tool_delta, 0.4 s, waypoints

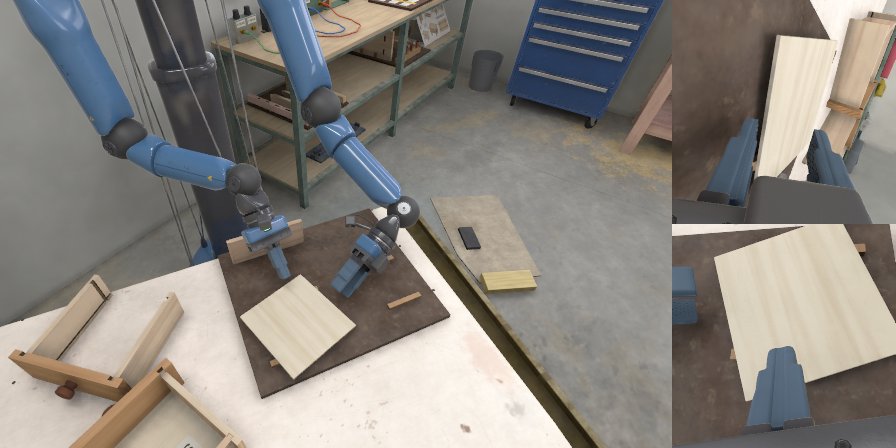R -120 694 548, 37 77 -53, -82 1 -57, 0. L 14 719 525, -63 50 -59, -37 -87 -34, 43. Base. Camera 1511, 0 70 71, 100 0 0

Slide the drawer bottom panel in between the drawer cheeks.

R496501505500500500501 L500500500501500499500 B501499500
